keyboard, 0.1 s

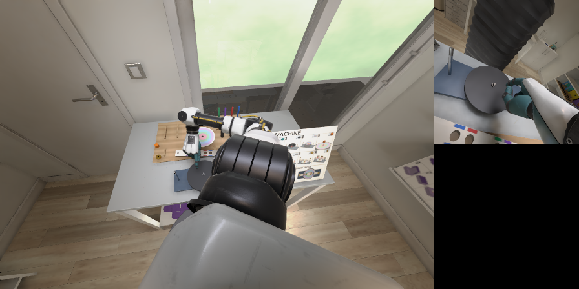R -108 657 409, 3 100 -3, -12 -2 -99, 0, tips 33 78 95, 29 110 121, 5 40 64, -10 37 59, -22 37 55. Base. Head -67 53. Camera 1549, 0 80 60, 100 0 0

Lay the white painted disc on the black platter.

> a6 r1 w6 e4
